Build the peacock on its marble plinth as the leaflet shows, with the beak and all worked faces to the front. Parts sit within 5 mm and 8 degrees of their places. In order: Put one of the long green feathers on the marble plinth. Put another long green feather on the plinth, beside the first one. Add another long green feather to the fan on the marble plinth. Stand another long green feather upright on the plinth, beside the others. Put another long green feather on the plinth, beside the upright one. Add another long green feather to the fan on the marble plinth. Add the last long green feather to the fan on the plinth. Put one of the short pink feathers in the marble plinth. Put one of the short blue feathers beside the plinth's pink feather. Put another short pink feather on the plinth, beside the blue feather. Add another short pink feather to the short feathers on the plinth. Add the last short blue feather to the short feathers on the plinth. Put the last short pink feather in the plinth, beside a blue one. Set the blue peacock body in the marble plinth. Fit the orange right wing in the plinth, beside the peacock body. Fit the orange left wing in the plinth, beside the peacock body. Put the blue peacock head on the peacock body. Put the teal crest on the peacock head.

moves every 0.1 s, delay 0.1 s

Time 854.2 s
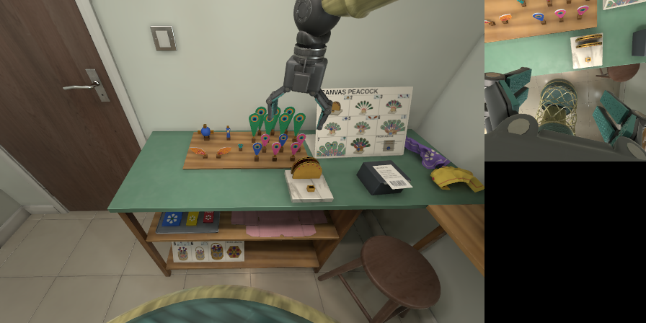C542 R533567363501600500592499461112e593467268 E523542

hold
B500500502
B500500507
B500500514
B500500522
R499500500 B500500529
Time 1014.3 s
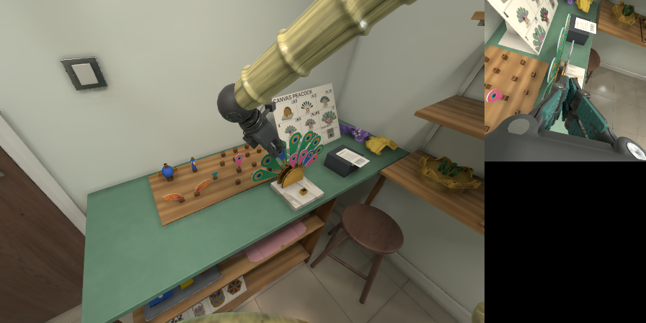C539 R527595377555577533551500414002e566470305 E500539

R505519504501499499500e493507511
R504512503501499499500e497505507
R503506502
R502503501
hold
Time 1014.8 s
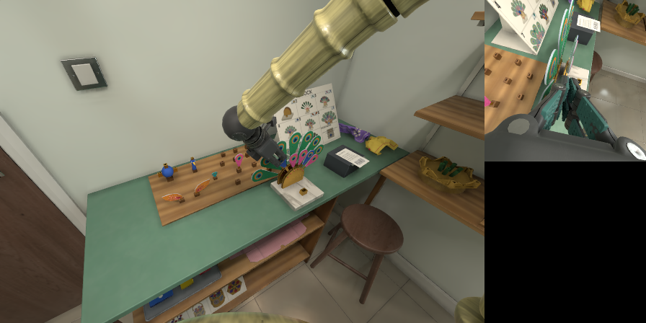C539 R529602380556575535552501414002e564473309 E500539

hold
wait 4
R501502501
R503505502
R504506502
R504506501
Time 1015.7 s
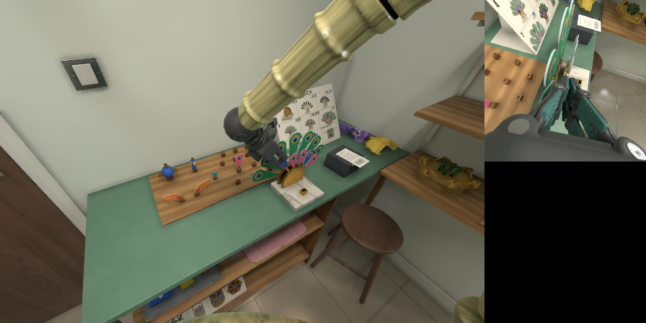C539 R530604380556575534552501414002e564473310 E500539

R504506502
R504507503
R505509503
R505509502e502505507
R503506501
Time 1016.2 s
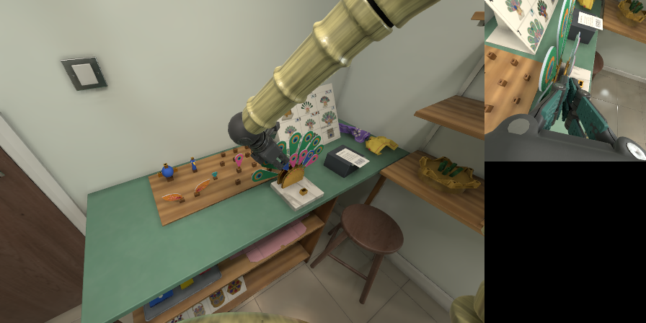C539 R533608381556575534552501414002e564475313 E500539

R501503501
hold
hold
R501501500500500500510
R501501500500500500507
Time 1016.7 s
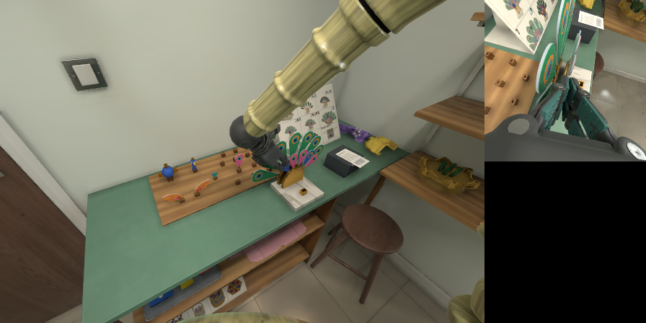C539 R533609382556575535552501414002e564476313 E500539

hold
hold
hold
hold
R499498500
R498496499
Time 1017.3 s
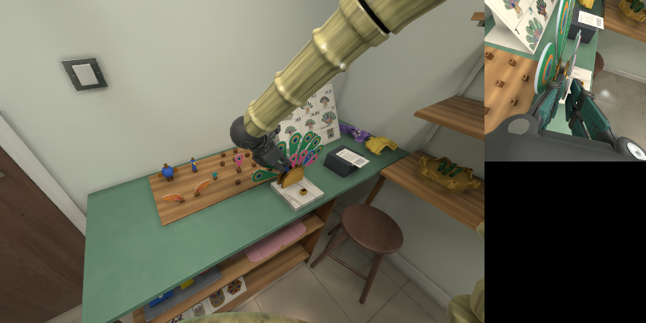C539 R533610382556575535552501414013e564476313 E500539

R496492496
R494488494
R492483491499500501500e504493489
R491479489e508491486
R490475489499501502500e509490484
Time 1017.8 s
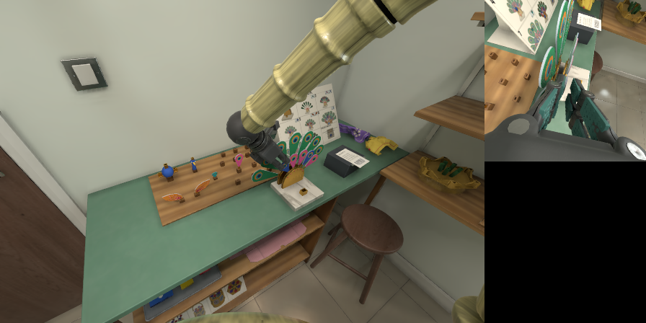C539 R530602378556576534552500414013e566472308 E500539

R487473491498501504500e512491484
R484474496497500505500e514495489
R482478503496500506513
R480483513495501508500
R478487521494500509500
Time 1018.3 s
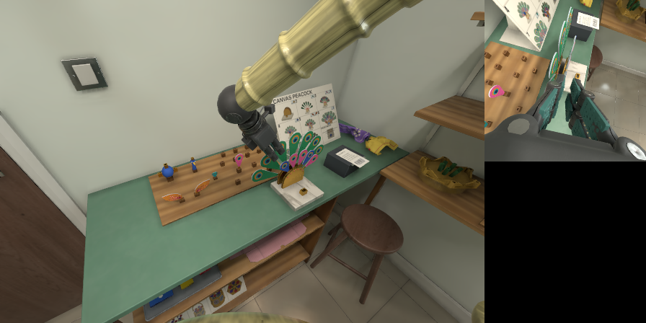C539 R521589378547583529551501414027e572470304 E500539

R475493530494500510500e509518523
R472500537494500510500e505524531
R472507539494500510500e500527534
R473513538494500510500e498528535
R475520534494500511500e498531535
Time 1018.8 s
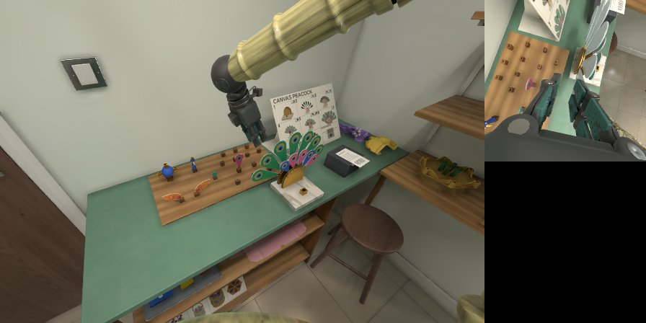C539 R508589395533593519550500414026e573482320 E500539

R477527531495500511500e498532533
R480532526496500509500e498532530
R483533521496500508500e499531527
R487532515497500507500e500527522
R491529511498500505500e500522517
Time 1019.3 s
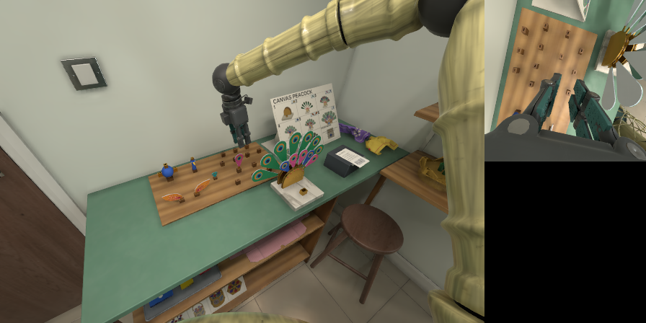C539 R496604409517598509550499413026e572499336 E500539

R494523507499500504500
R496516504
R499509501500500501500
R499505500
hold
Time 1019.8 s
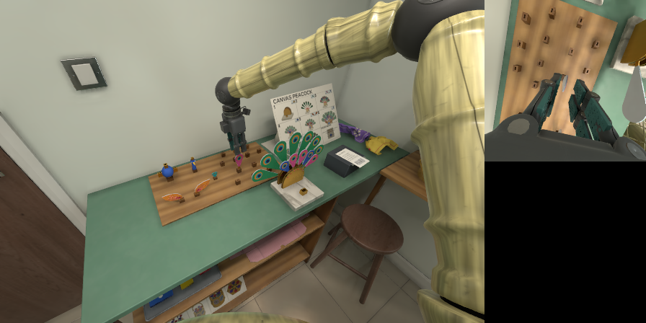C539 R494614412512599507550500413026e571505340 E500539

R500501500
hold
hold
R500501500
R499503500
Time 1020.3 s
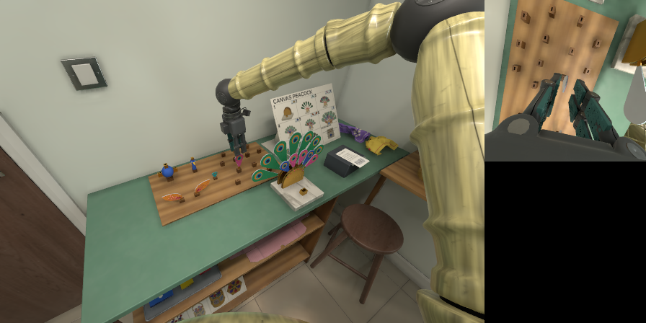C539 R494614412512599507550500413026e571505340 E500539

R499508500
R500512500
R500513500e500506504
R499512500e500507504
R499509499e499505503
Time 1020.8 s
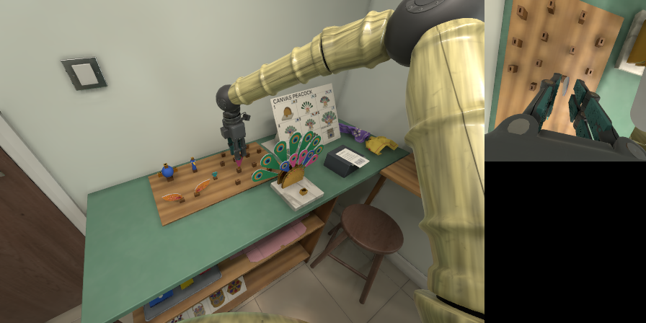C539 R494621412512599507550500413026e571507341 E500539

R500506499e499502502
R500502500e500500501
hold
hold
R500500500500500500474
hold
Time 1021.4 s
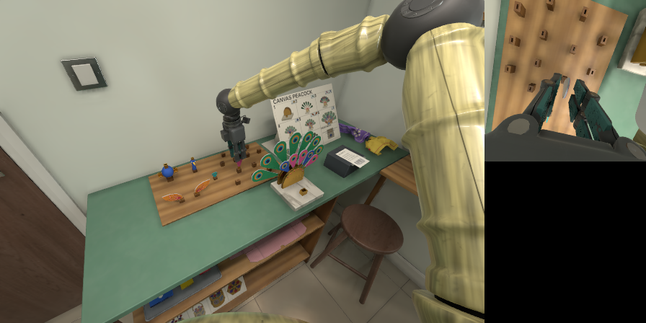C539 R494622412512599507550500413026e570508342 E500539

hold
hold
hold
hold
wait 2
R500498499
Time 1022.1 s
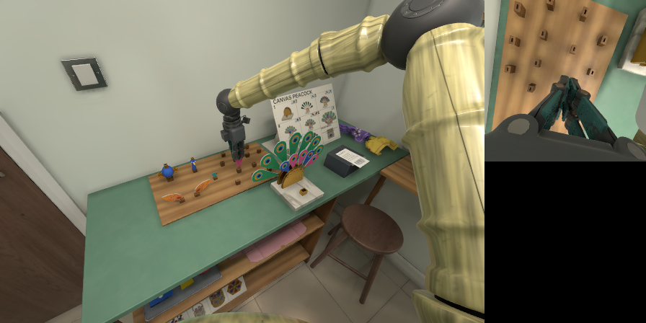C539 R494622412512599507550500413002e570508342 E500539

R500495499
R500490500
R499485500
R499479499e503492494
R499472498501500499500e503489492
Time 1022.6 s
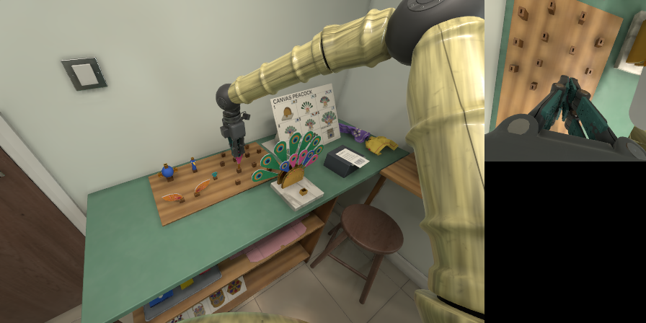C539 R494616412512599507550500413002e571505340 E500539

R500465497501500498500e501484488
R500461494502500496500e497479484
R499456490503500494500e492473480
R499454486504500492500e488469476
R499453482506500490500e484467472
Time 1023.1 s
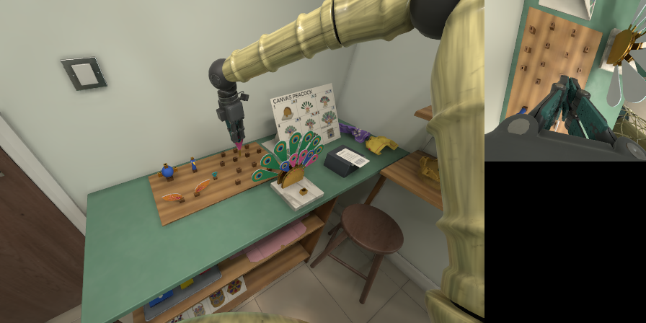C539 R494591407522597513550501414002e569492330 E500539

R500454479507500488500e480465469
R501457474507500486500e478465466
R503463469508500485500e478466464
R507472465508500485500e479468462
R511480462508500485500e480471461
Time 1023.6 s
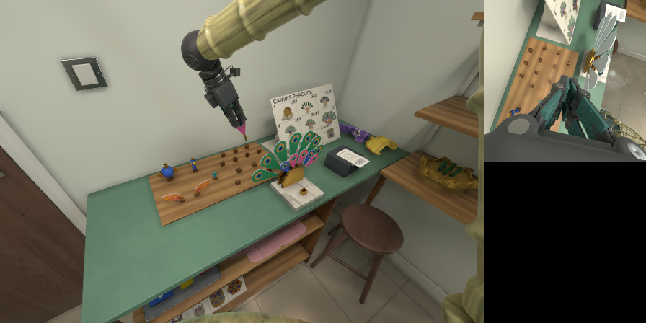C539 R496571391545585528551501414002e559473311 E500539

R513491459508500485500e480475463
R514502458508500486500e478479467
R513514461507500486500e472485473
R511524466507501487500e466492481
R508532473507501487500e458499491
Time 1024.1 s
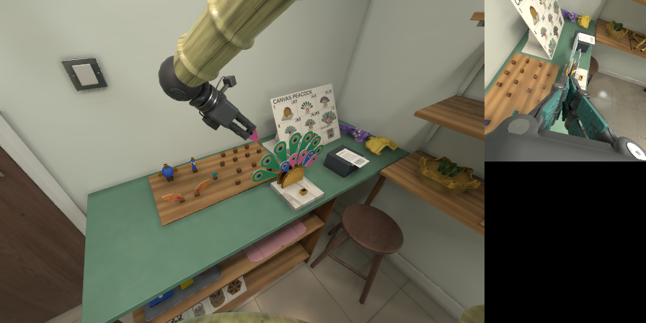C539 R503577371565565539551501414002e545463295 E500539

R506538480506500488500e453505499
R505542487505500489500e452512507
R505542494505500491500e465520523
R506539500504500493500e483524534
R509535504503500495500e486522529
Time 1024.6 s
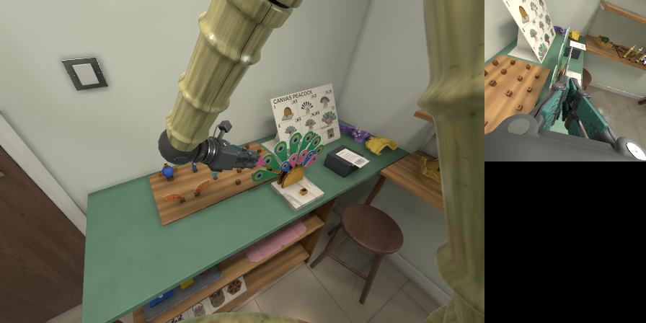C539 R506599366575549545551500414002e525471302 E500539

R512528506502500496500e487517519
R514522506502499498500e491513514
R516519508e499510513
R518516510500500500500e503508512
R516513509e504507510
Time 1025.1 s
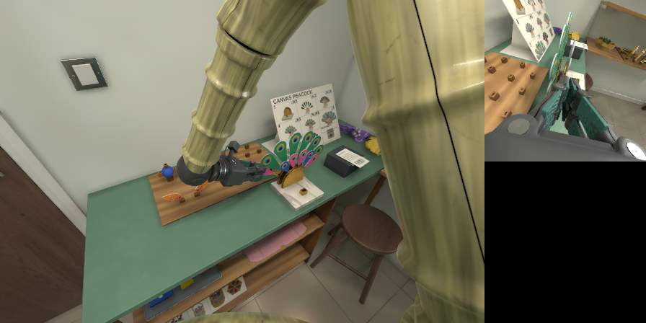C539 R515610371576546546552500414002e521478311 E500539

R513510508e504506508
R511508506e503504507
R508506504e502503505
R505504502e501502503
R502502501e501502502
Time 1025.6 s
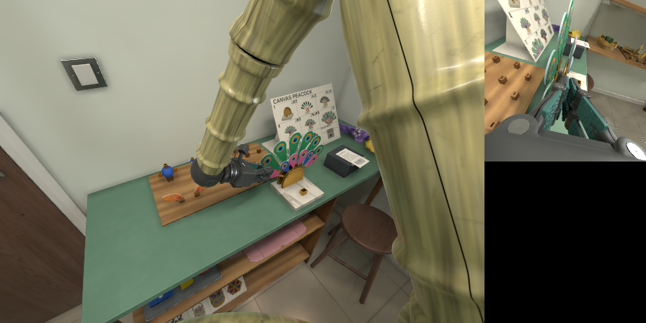C539 R520613373576546546552500414002e523481315 E500539

R501500501
hold
hold
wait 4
R502502502
R504503503
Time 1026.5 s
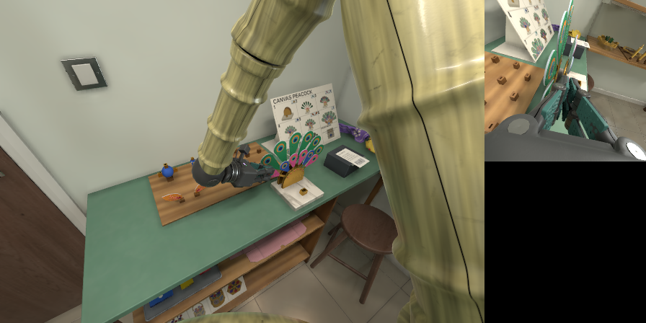C539 R520614374576546546552500414002e523481315 E500539

R505504503
R505504503
R505504503
R506505504
R508506504
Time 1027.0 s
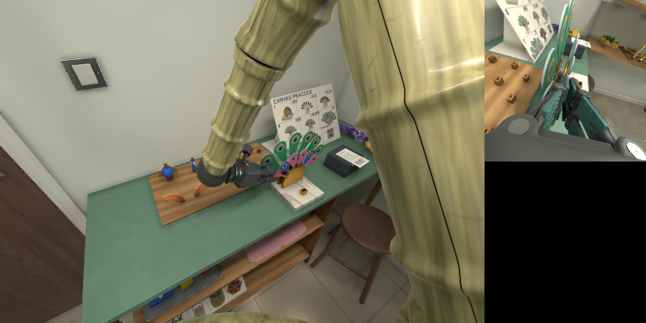C539 R523616376576546546552500414002e524482317 E500539

R508506504
R505504503
R502502502
hold
hold
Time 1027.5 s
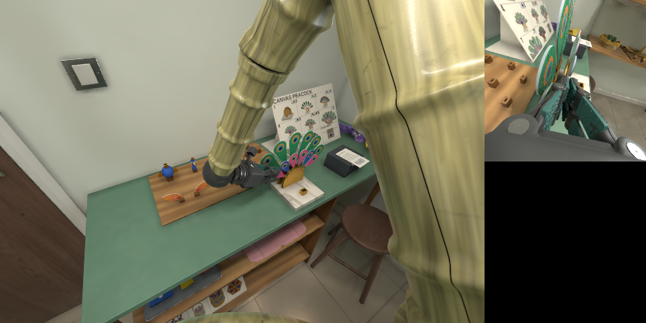C539 R526618378576546546552500414002e524484318 E500539

R500500500500500500510
R500500500500500500507
hold
hold
hold
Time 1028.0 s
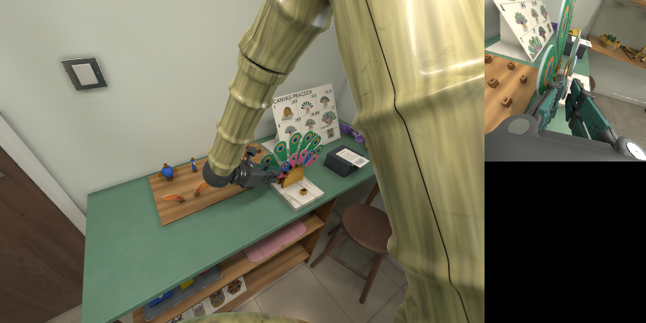C539 R526618377576546546552500414013e524484318 E500539

hold
R499499499
R498498497e502499499
R494495495e501497497
R491491493e498495494
R486488489e496492490
R482485487e496491488
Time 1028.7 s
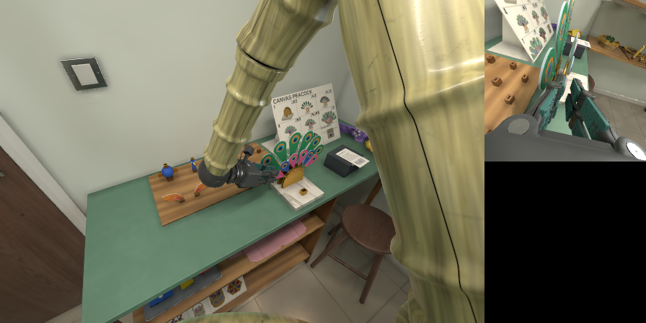C539 R522615374576546546552500414013e524481316 E500539

R478483486500500501500e497490486
R474483487499500502524e498490487
R469485491497500504500e501493491
R464488497496500507500e505496497
R460493504494501509500e509501505
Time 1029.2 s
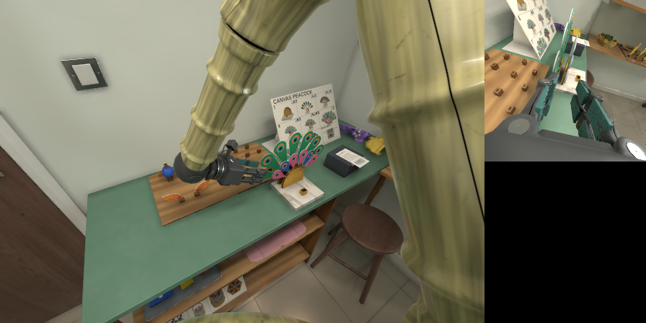C539 R506606369573552545552500415037e524477310 E500539

R457497510493501511500e511506512
R454501516492500514500e514511518
R452503520491500516500e515515523
R450504522490500516500e513520527
R449505523490500517500e512524529
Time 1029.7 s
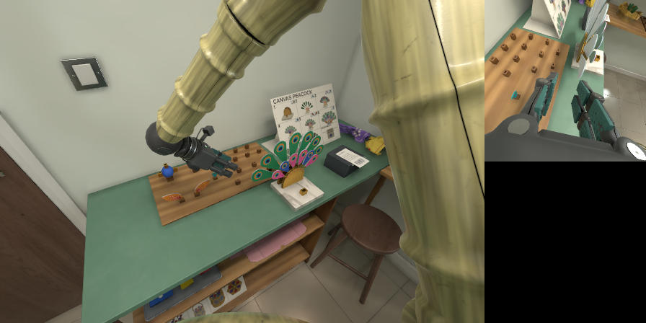C539 R480606377557575534551500414037e529483320 E500539

R449506524491500517500e510527529
R450506524491500517500e508529529
R450506524491500517500e506531529
R450506524491500517500e503534529
R451507523491500517500e501536528
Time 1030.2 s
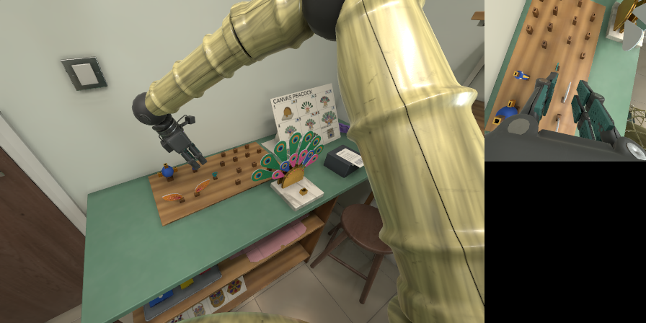C539 R452609390531593518550500414037e532500336 E500539

R452508523491500517500e499538526
R456510521492500516500e496537523
R462512519493500514500e495535520
R469512515494500511500e495531516
R476512512496500509500e495526513
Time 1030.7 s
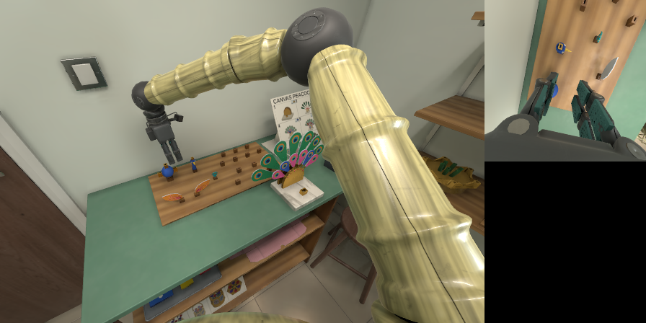C539 R428615400505600502550499413037e529519347 E500539

R484512508498500506500
R490510505499500504500
R496507502
R499505501500500501500
hold
